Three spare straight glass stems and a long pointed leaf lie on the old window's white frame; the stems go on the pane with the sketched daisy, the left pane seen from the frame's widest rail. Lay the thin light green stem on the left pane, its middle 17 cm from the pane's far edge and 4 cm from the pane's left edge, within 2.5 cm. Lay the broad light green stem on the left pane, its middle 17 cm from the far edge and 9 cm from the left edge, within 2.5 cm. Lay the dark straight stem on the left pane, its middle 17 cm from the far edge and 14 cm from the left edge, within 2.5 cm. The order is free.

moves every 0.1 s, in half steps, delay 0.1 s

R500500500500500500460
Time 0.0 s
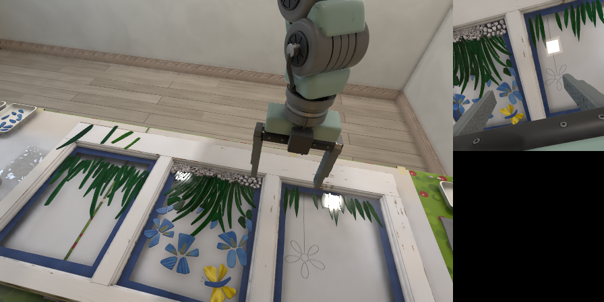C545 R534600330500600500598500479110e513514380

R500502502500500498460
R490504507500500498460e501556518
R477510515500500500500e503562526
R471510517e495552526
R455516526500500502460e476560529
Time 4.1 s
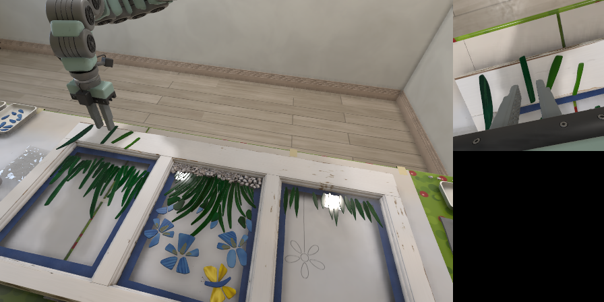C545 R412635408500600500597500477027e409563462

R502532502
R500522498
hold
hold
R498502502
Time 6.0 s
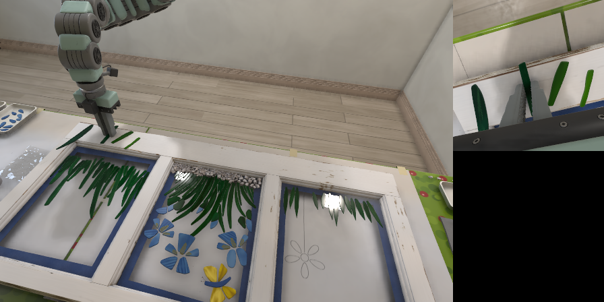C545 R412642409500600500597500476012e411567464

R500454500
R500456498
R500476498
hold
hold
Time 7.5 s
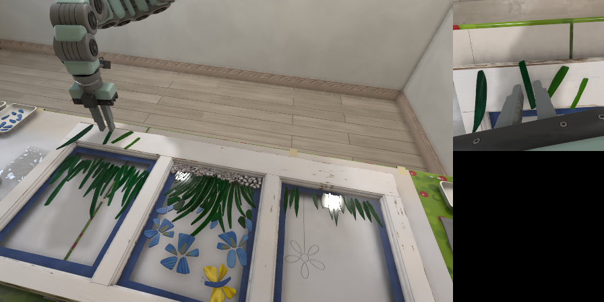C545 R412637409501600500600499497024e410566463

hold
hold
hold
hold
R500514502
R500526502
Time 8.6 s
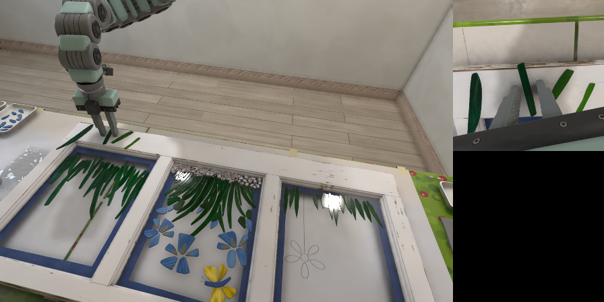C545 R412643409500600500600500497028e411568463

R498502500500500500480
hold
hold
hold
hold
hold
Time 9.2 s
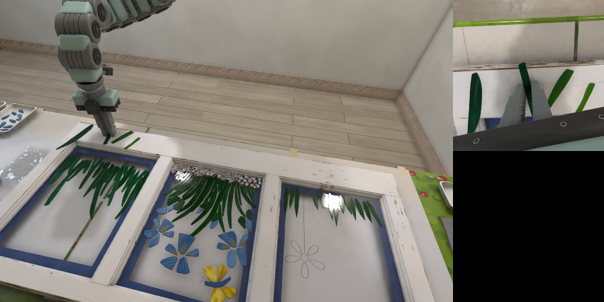C545 R412643409500600500600500498012e411568463

R500496500
R500488500500500500496
R500472498
R500454498
R500456500
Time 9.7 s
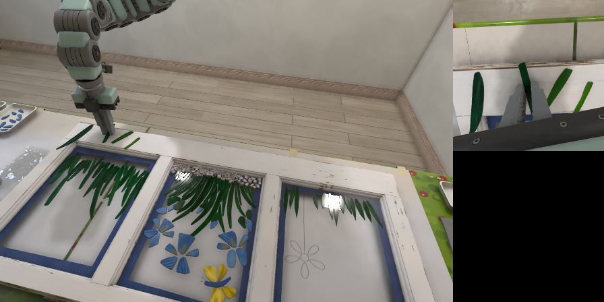C545 R412640409500600500600500497012e411567463

R500478502
hold
hold
hold
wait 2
B501502500
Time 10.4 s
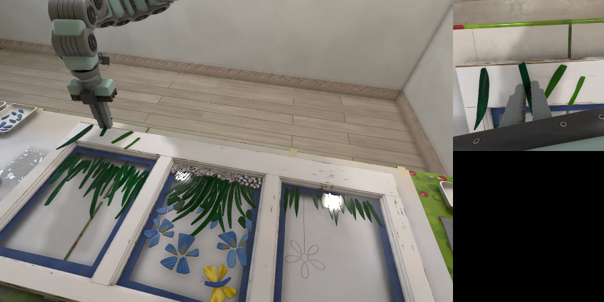C545 R412634409500600500600500498011e410565463

B503509500
B507520500
B510531500
B513540500
B516547501
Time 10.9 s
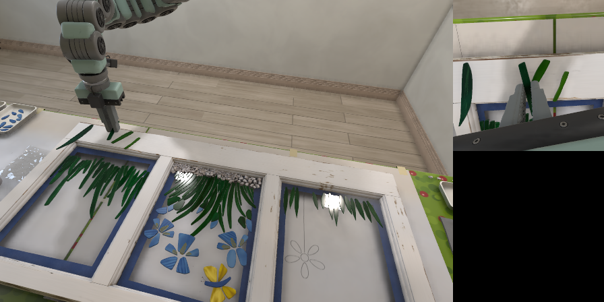C545 R421634403500600500600500498011e417565458

B518554501
B520559500
B521562500
B521563501
B521562501
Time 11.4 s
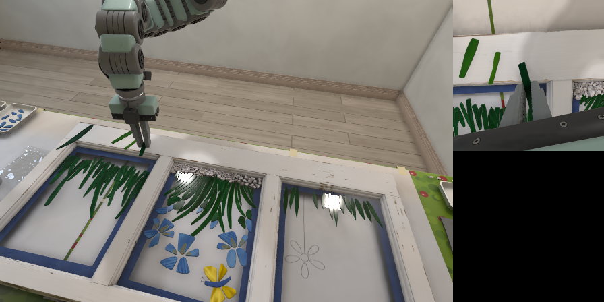C545 R449634387500600500600500498011e444565442

B521560500
B519556500
B517550500
B514542500
B512534500
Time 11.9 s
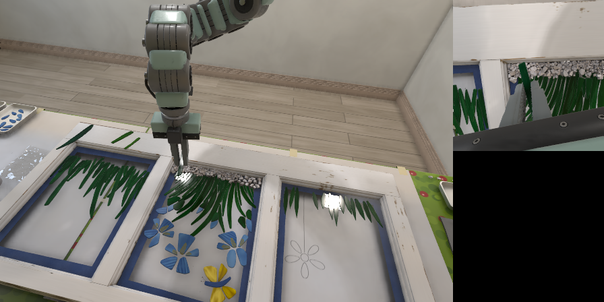C545 R478634370500600500600500498011e473565425

B508525501
B505515501
hold
hold
hold
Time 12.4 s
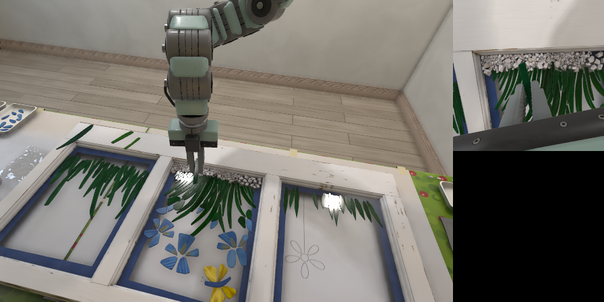C545 R486634365500600500600500498011e483565419

hold
hold
R514494491500502500500e500490492
R533490480500504500500e503482478
R558484465500506500500e516488461
R576482456500506500500e529498445
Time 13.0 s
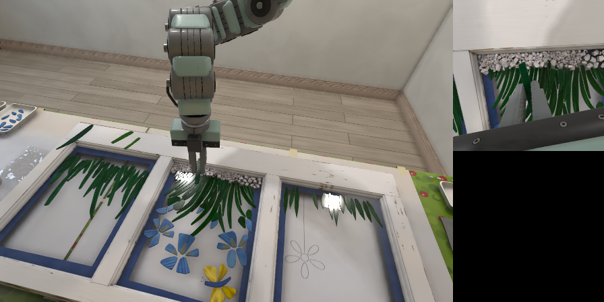C545 R489633363500600500600500497011e483563417

R589484446500506500500e535492434
R595488441500506500500e542492426
R597490441500506500500e548492424
R599492441500508498500e552492427
R597494441500508500500e560494429
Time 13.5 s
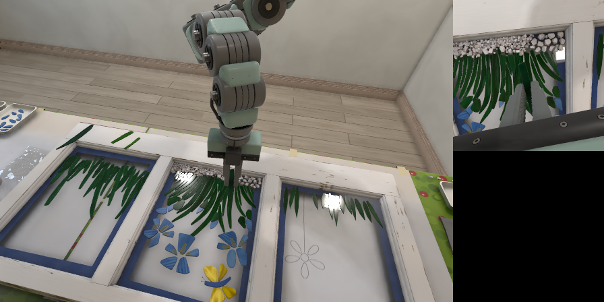C545 R514630348500600501600500490011e496561396

R599496441498506500500e568500429
R599502445500506500500e572494434
R597504443500508500500e577496436
R599506439498508500500e585504440
R599510439496506500500e591508445
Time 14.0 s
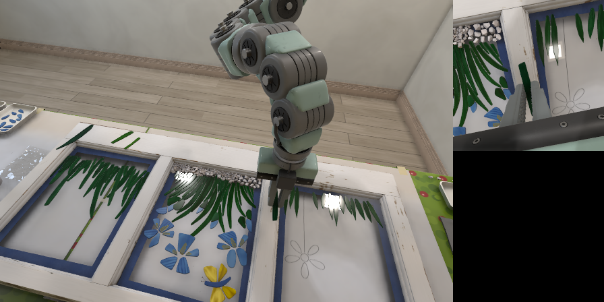C545 R537630335500600502599500484011e511560381

R597518441496504500500
R589526444498504502500
R577536452
R564544461496502500500e579506480
R537550478
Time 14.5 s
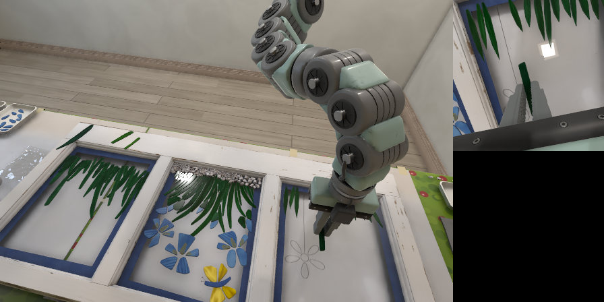C545 R562636320500600502598500480011e537563368

R517546483
R504536492
R500524496496500502519
R494512498498500502500
hold
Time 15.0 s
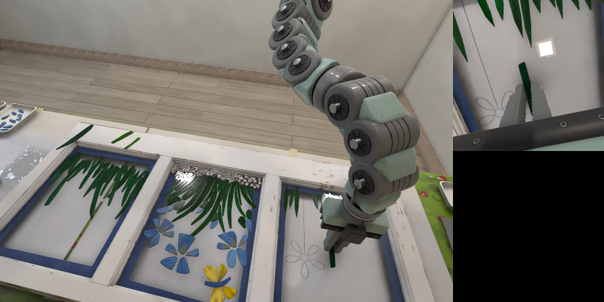C545 R567646317500600501598500479011e546566367

hold
R500502500
hold
hold
hold
R500486502
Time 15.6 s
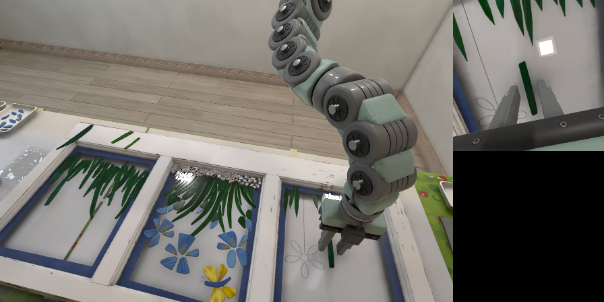C545 R567647317500600500598500479030e546567367

R494466504
R473446513
R453438526
R430446542502502500500
R415458552502504498500e394472537
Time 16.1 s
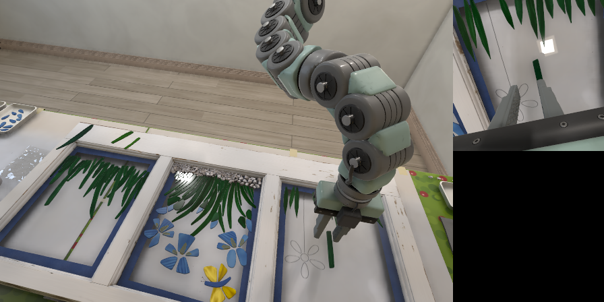C545 R560635321499600499598500479030e538563369

R407470555502506498500e394474545
R405480561502508500500
R407484559504508498500e411498554
R407486557504510498500e419504556
R407490557502510498500e425506560
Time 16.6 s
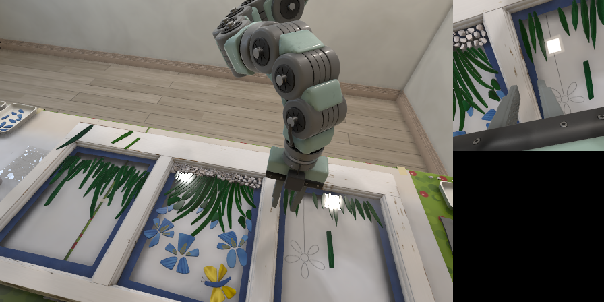C545 R537629336500600499596500474030e512558381

R405494559502512500500e430506567
R403494559502512500500
R403496559502514498500
R403498561502514498500
R403498561502514500500e450506574
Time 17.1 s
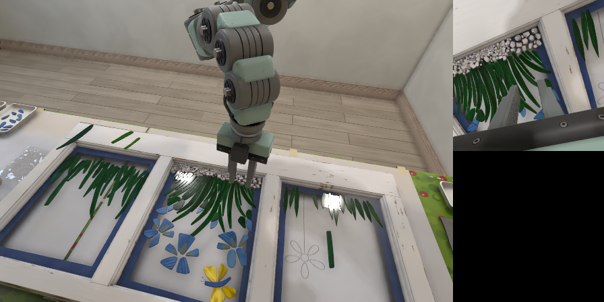C545 R512627351500600500593500463030e493558399

R403500559500514500500
R405500559500514500500
R405502561502514500500e464500570
R405502559502514500500e471506565
R405504559500514500500e471500563
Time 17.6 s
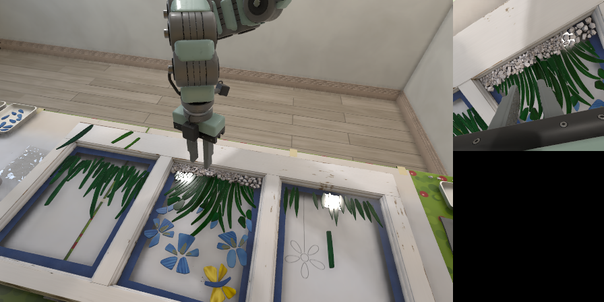C545 R485627368501600500587500450030e480559422

R403506559500512502500e475500561
R405506559500512502500e477506551
R405506557500512500500
R403508559500514502500e480502543
R405510559502512502500e482506535
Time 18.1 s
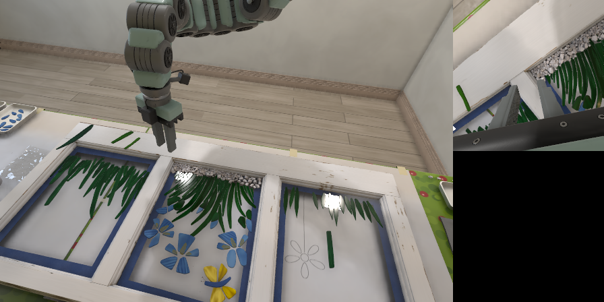C545 R459628384501600500581499441030e473559436

R407514559500512502500e482508533
R405514559500510502500e481506527
R405516559500510502500e481510521
R409520555500508502500
R419522550502506504500
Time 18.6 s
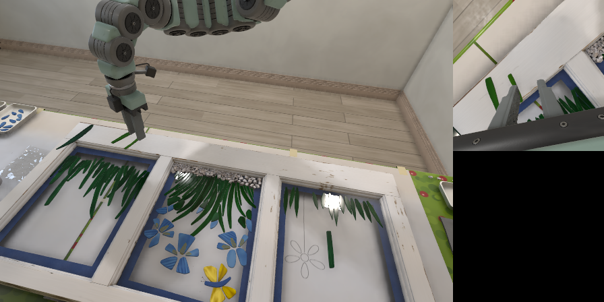C545 R437632397501600500575499434030e469561441

R434520541502504504500
R452518530
R467516518
R484512509
hold
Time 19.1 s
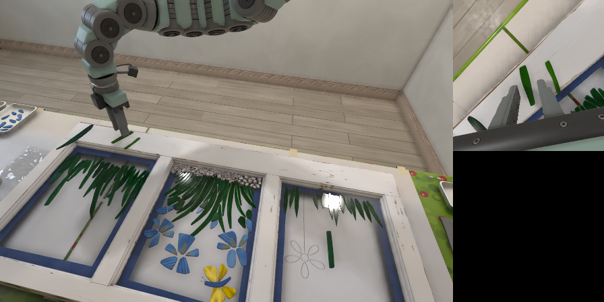C545 R424637406501600500574500432030e465562441

hold
R500514500
R500526500
R502528500
R500522500
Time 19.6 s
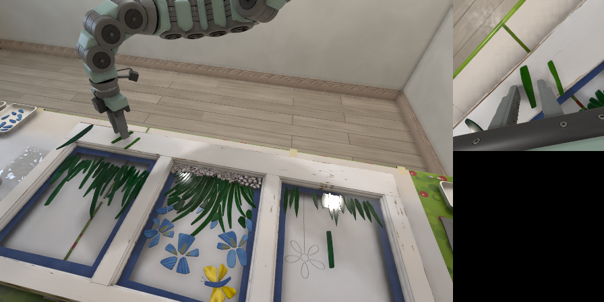C545 R424641406500600500574500432030e466563441

R500512498
hold
R500502500500500500478
hold
hold
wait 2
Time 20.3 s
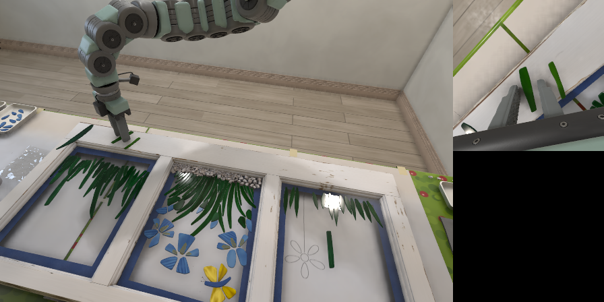C545 R424643406500600500574500432030e466565440

hold
hold
hold
R500500500
R500492500500500500504
R500480500
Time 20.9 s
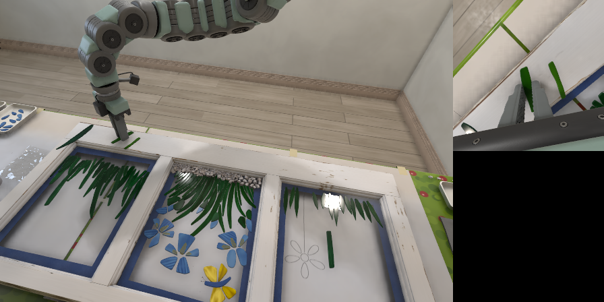C545 R424643406500600500574500432014e466565440

R500462500
R500452500
R500464502
hold
hold
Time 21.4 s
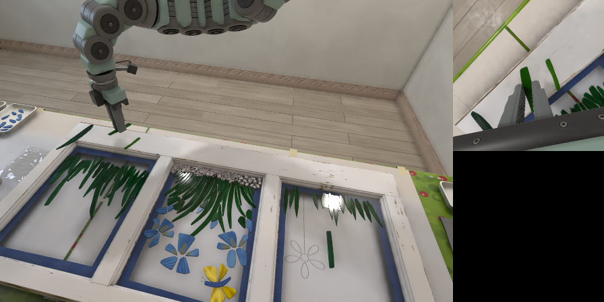C545 R424634406500600500574500433014e465561442

hold
hold
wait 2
R514494491500496500500
R535488478500494500500
R560484465500492500500
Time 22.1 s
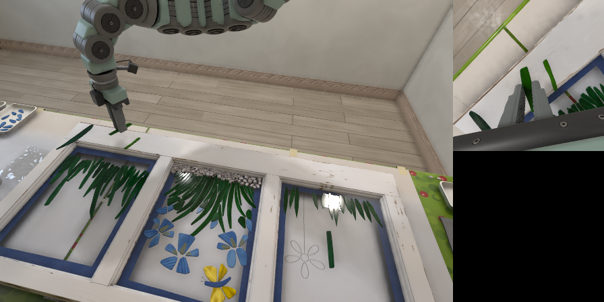C545 R426633404500600500575501434014e465560442

R580484454500490498500
R593484449500490498500
R597486441498490496500e521498485
R599488439498490496500e517490477
R601490439500488496500e520494469
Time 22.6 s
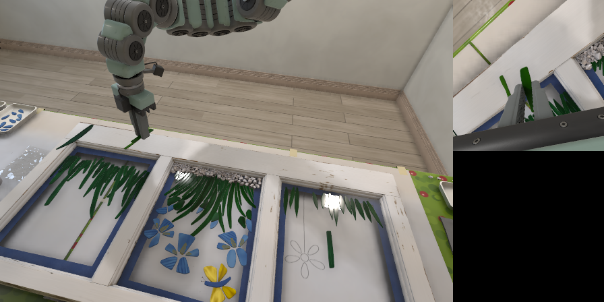C545 R447629392499600500580501440014e471561441

R603490441500488498500e522502461
R603492441500488498500e522502457
R603494441500486498500e521498451
R601494439500486496500e521496445
R601494439500486498500e523496439
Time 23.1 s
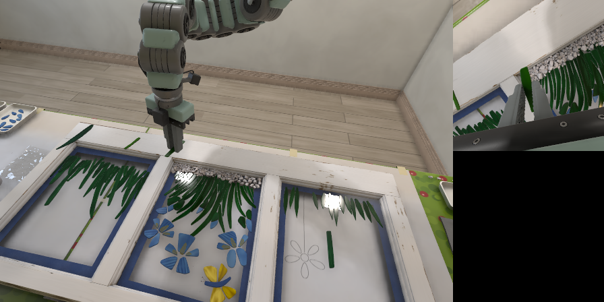C545 R473627377499600500586501450014e477560431

R601496439500486498500e525494433
R601498441500486498500e529498433
R599496441500488498500e534498430
R599498441500488500500e540500428
R599500441500486500500e546500424
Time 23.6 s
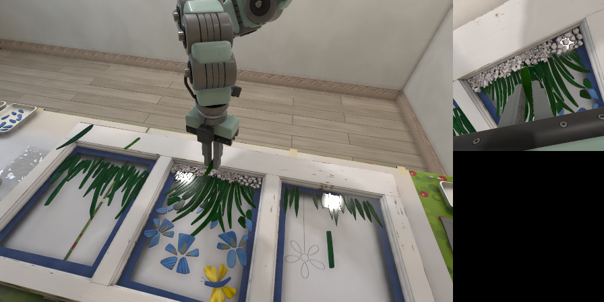C545 R502626359500600501592501461014e486559410

R599502441498486498500e548500428
R601500441498488498500e554500429
R601502441498488500500e564504425
R601504441500488500500e570504427
R599506443500490500500e576506430
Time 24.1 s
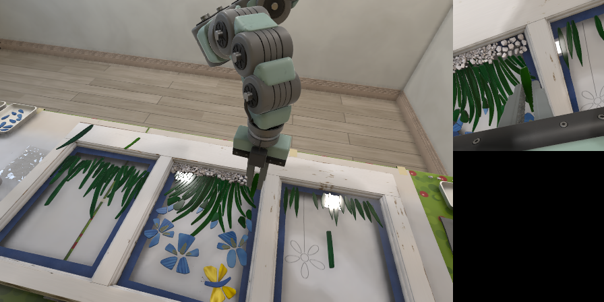C545 R526627345500600501596500471014e498559394

R599506441498490500500e582508432
R601508441498490500500e587508436
R599510441498492502500
R597512439496494502500
R597516441496494500500
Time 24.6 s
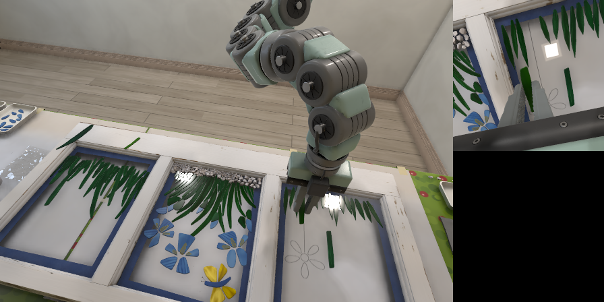C545 R552629330500600502598500479014e520561376

R595522443
R593526443
R581536450
R564542459
R539546472
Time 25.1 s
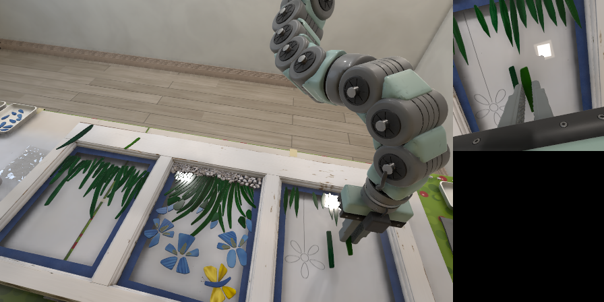C545 R575637317500600502598500481014e548563365

R523548483e546504500
R506538492
R500524494496502500513
hold
R498502496498500500500
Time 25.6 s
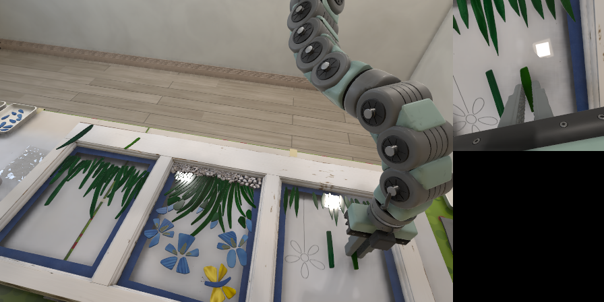C545 R580647314500600501598500481014e560565364

hold
hold
hold
hold
hold
R498484500
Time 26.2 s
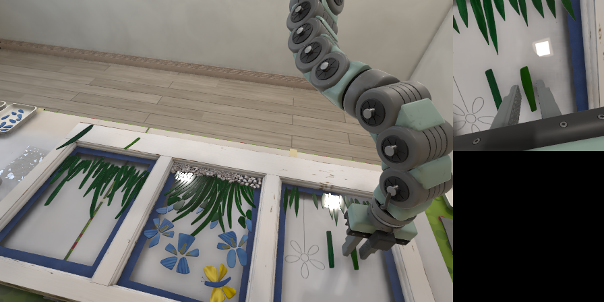C545 R580647314500600500598500481027e559565364

R494466502
R473448511
R451440525
R426446540
R411458552502502500500
